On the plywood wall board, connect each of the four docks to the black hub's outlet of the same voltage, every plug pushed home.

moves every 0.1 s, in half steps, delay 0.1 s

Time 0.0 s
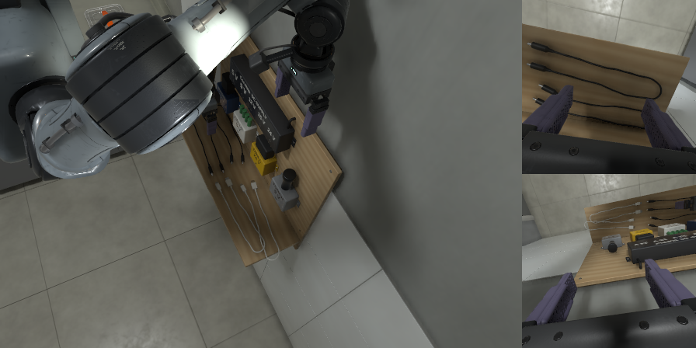C559 R531631365500600500455500589094e482558307 L479738441500600500454500589094e392708442

hold
B496500500
B486500500
B472500500
B459500501
B450500501
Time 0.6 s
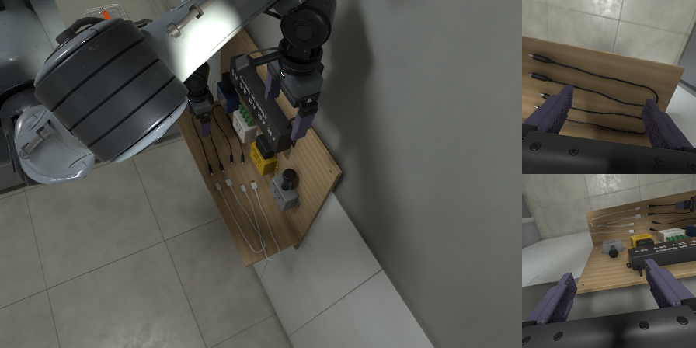C559 R524631362500600500455500589094e476558304 L472738437500600500454500589094e386708439

B444500501
B440500501
B441500501
B445500501
B452500501
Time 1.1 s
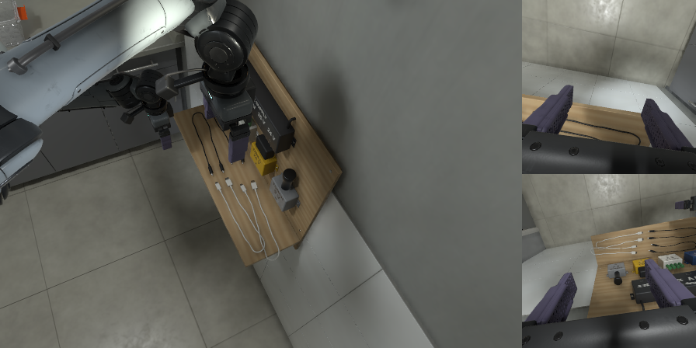C559 R495632347500600500454500589094e449558290 L443738422500600500454500589094e359708425

B462500501
B474500500
B488500500
B498494500
B501480499
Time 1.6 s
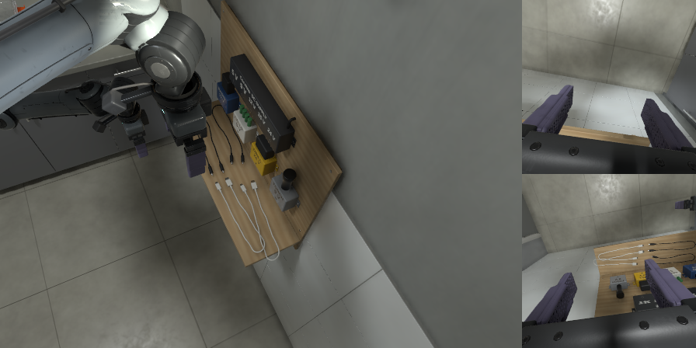C559 R482632340500600500454500589094e433558282 L429738416500600500454500589094e342708417

B501465499
B500454499
B499450499
B499453499
B500463499
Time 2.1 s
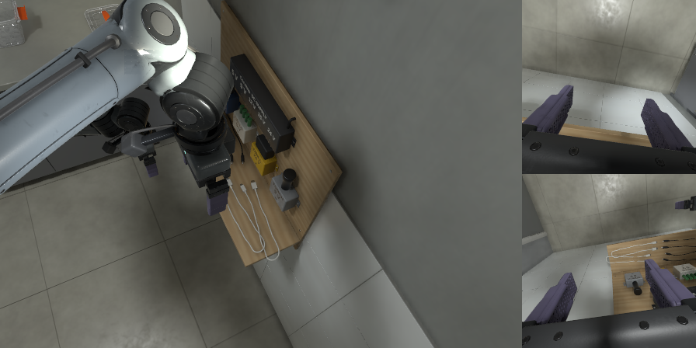C559 R492631321500600500454500589094e442558265 L440738396500600500454500589094e352708400

B500479499
hold
hold
hold
hold
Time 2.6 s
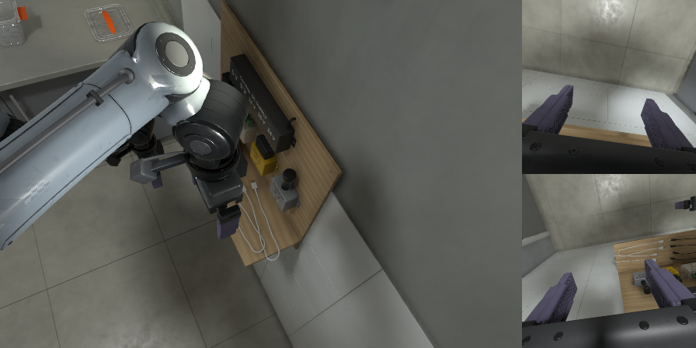C559 R496632314500600500455500589094e446558255 L443738390500600500454500589094e357708391

hold
hold
hold
hold
R503500495500498500500
R506502490502494498500
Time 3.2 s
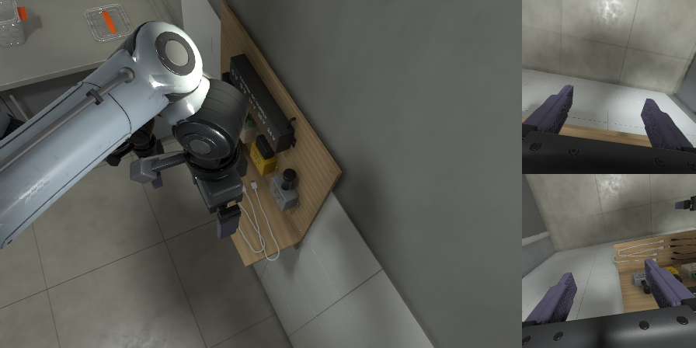C559 R496631314500600500455500589094e446558256 L444738389500600500454500589094e356708391

R511502483503490497500
R514502479503488497500
R515504474503486497500
R518506470505482495500
R521508465505478495500
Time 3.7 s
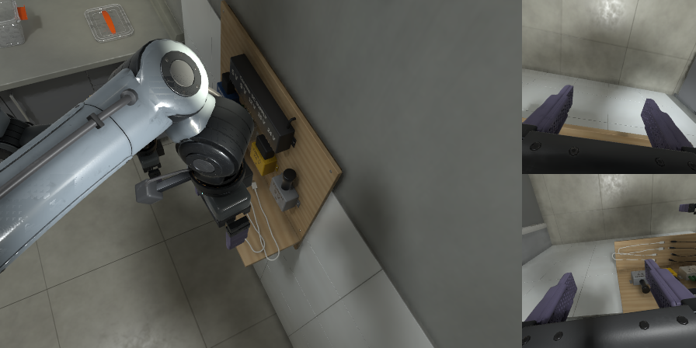C559 R499632309502600503446499584094e446559251 L444738389500600500454500589094e356708391

R522510460505476495500e487510466
R521514457507474492500e483514461
R521518455508470490500e486520454
R522522452508466490500e488524453
R522526452506464490500
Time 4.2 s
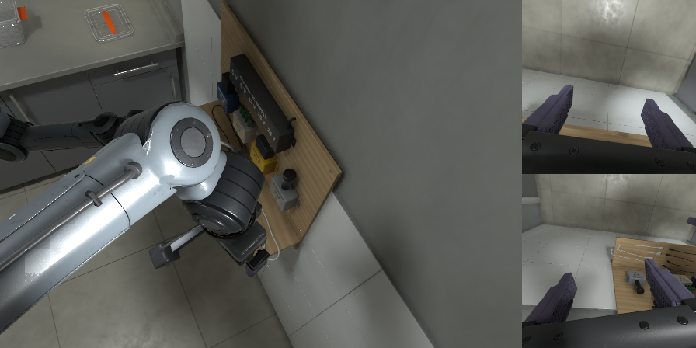C559 R505636298507599510427498568094e442563240 L444738389500600500454500589094e356708391

R521532453506462489500
R517538455507458486500
R516544460509456486500
R515548464507454484500
R512554469506450482500e488546455
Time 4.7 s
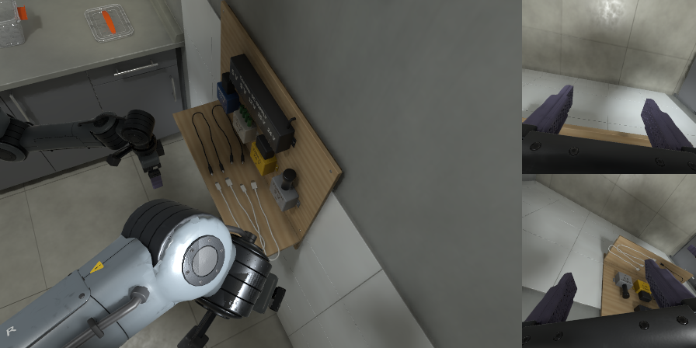C559 R510645285512597521407504536094e439574226 L444738389500600500454500589094e356708391

R509560478508448480500e489550457
R507564486508448478500e493558457
R505566497507446476500e496562460
R508568507508444472500e497562466
R510570516507444468500e498562470
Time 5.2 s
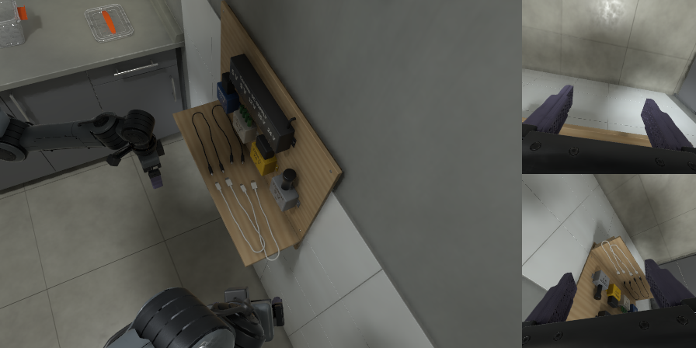C559 R513664280517591537405525483094e437592213 L444738389500600500454500589094e356708391

R510568527508444461500e499562476
R510564535507444458500e500560480
R507560543507448456500e503558485
R503558553504450454500e509556492
R499554560504450452500e509556494
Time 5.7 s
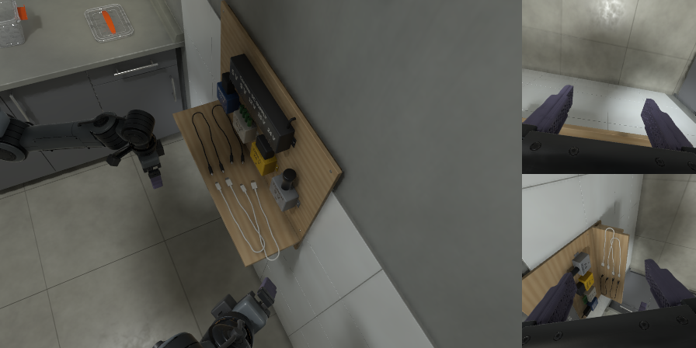C559 R515681288525581553436555446094e438606208 L444738389500600500454500589094e356708391

R495550564502452453500e514556499
R492544569502456451500e517552504
R491538572502460451500e520548506
R487534572500462451500e521544510
R483528571498464451500
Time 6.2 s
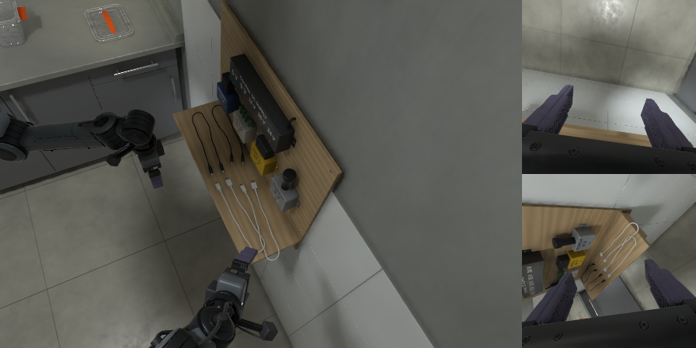C559 R514694306532567567495572431094e442621208 L444738389500600500454500589094e356708391

R478524570496466454500
R478520568494470454500
R477518564494472454500e524534517
R476514558493474457500e527522521
R479508554493476459500e527514521
